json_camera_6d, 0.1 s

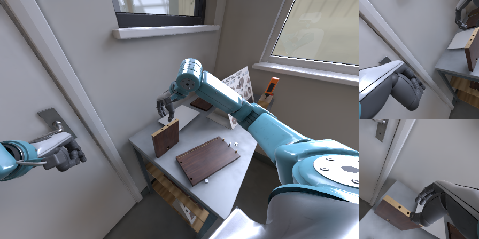R -56 -11 509, -1 79 61, -68 -45 58, 30, tips 16 26 123, 21 69 124, 4 72 125. L -286 117 348, 10 68 73, 38 65 -66, 0, tips 21 -44 80, 18 -48 125, 6 -43 74. Base. Head -35 39. Camera 1301, 0 -77 -63
{"right": {"position": [-0.056, -0.011, 0.509], "rotation": [-0.733, 0.413, -0.541, -0.681, -0.454, 0.575], "gripper": 0.030, "thumb": [0.016, 0.026, 0.123], "index": [0.021, 0.069, 0.124], "middle": [0.004, 0.072, 0.125]}, "left": {"position": [-0.286, 0.117, 0.348], "rotation": [0.920, -0.341, 0.196, 0.381, 0.652, -0.655], "gripper": 0.000, "thumb": [0.021, -0.044, 0.080], "index": [0.018, -0.048, 0.125], "middle": [0.006, -0.043, 0.074]}, "base": [0.000, 0.000, 0.000], "head": [-0.613, 0.684]}

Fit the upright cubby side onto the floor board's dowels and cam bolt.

{"right": {"position": [-0.061, 0.004, 0.514], "rotation": [-0.690, 0.455, -0.564, -0.724, -0.431, 0.538], "gripper": 0.042, "thumb": [0.015, 0.018, 0.124], "index": [0.021, 0.075, 0.125], "middle": [0.004, 0.074, 0.125]}, "left": {"position": [-0.308, 0.128, 0.313], "rotation": [0.935, -0.254, 0.246, 0.353, 0.613, -0.707], "gripper": 0.000, "thumb": [0.022, -0.044, 0.081], "index": [0.017, -0.048, 0.124], "middle": [0.006, -0.043, 0.075]}, "base": [0.000, 0.000, 0.000], "head": [-0.612, 0.685]}
